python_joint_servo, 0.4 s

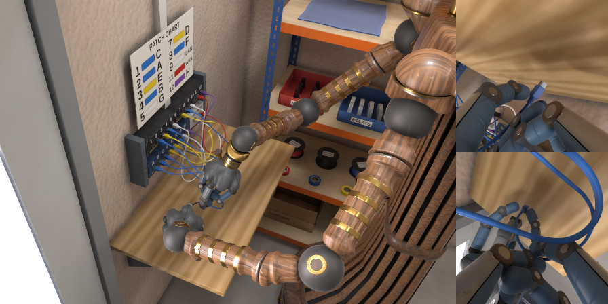R joints -17 42 -52 86 21 -88 -93, 602 344 182, 33 29 -90, -92 30 -24, 0, tips 0 12 160, 9 0 178, 0 -25 113, -9 0 178. L joints 78 57 -100 81 -69 60 83, 669 359 95, 24 -74 -63, 4 65 -76, 0, tips 0 -33 116, 17 0 179, 0 8 148, -17 0 179. Torso joints 484. Base. Camera 266 1226 1254, 22 -72 -66, -94 -34 5
right.servo_j([-0.292, 0.729, -0.910, 1.501, 0.359, -1.543, -1.622])
right.gripper.move(0.000)
right.move_thumb(0.000, 0.012, 0.160)
right.move_index(0.009, 0.000, 0.178)
right.move_middle(0.000, -0.025, 0.113)
right.move_ring(-0.009, 0.000, 0.178)
left.servo_j([1.357, 0.997, -1.741, 1.407, -1.210, 1.049, 1.448])
left.gripper.move(0.000)
left.move_thumb(0.000, -0.033, 0.116)
left.move_index(0.017, 0.000, 0.179)
left.move_middle(0.000, 0.008, 0.148)
left.move_ring(-0.017, 0.000, 0.179)
torso.move(0.484)
base.move(0.000, 0.000, 0.000)

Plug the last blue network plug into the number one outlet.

right.move_thumb(0.000, 0.011, 0.161)
right.move_index(0.008, 0.000, 0.178)
right.move_middle(0.000, -0.026, 0.113)
right.move_ring(-0.007, 0.000, 0.177)
left.servo_j([1.359, 0.997, -1.742, 1.407, -1.210, 1.050, 1.445])
left.move_thumb(0.000, -0.034, 0.119)
left.move_index(0.018, 0.000, 0.179)
left.move_middle(0.000, 0.017, 0.140)
left.move_ring(-0.017, 0.000, 0.180)
